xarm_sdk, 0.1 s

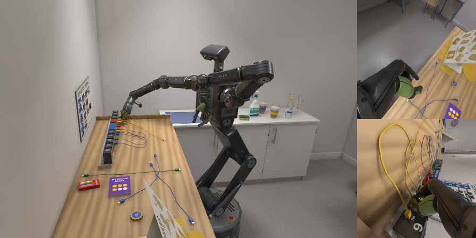R 538 -567 52, 70 -11 -70, 7 99 -9, 0, tips 17 37 124, 16 59 126, 7 45 63, -10 43 56, -22 42 51. L 369 369 330, 69 10 -71, 56 -70 44, 8, tips 14 -31 125, 16 -63 126, 7 -43 74, -10 -40 66, -22 -40 59. Base. Camera 963 1380 781, -41 -84 -35, -90 43 3
right.set_servo_cartesian([537.9, -567.0, 52.3, -172.4, 45.0, -178.3])
right.set_gripper_position(4)
right.move_thumb(17.4, 36.6, 123.9)
right.move_index(16.5, 59.2, 126.3)
right.move_middle(6.8, 44.8, 62.6)
right.move_ring(-10.1, 43.4, 55.7)
right.move_little(-21.7, 41.7, 50.8)
left.set_servo_cartesian([368.7, 368.8, 330.5, 148.2, -33.2, 57.1])
left.set_gripper_position(66)
left.move_thumb(14.4, -30.7, 124.7)
left.move_index(15.7, -63.0, 125.5)
left.move_middle(6.6, -43.4, 74.3)
left.move_ring(-9.9, -40.4, 66.2)
left.move_little(-21.5, -39.6, 59.3)
base.move(0.0, 0.0, 0.0)

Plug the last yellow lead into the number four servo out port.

right.set_servo_cartesian([544.5, -569.0, 52.9, -172.6, 45.7, -179.5])
right.set_gripper_position(2)
right.move_thumb(17.7, 60.0, 113.9)
right.move_index(20.5, 31.8, 114.2)
right.move_middle(6.8, 44.3, 63.2)
right.move_ring(-10.2, 43.2, 55.6)
right.move_little(-21.1, 41.1, 51.1)
left.set_servo_cartesian([369.7, 368.4, 330.3, 148.3, -33.1, 57.0])
left.set_gripper_position(70)
left.move_thumb(14.6, -30.7, 124.7)
left.move_index(16.0, -63.1, 125.3)
left.move_middle(6.6, -43.5, 73.5)
left.move_ring(-9.9, -40.5, 65.9)
left.move_little(-21.3, -39.6, 59.4)
base.move(0.2, 0.0, 0.0)
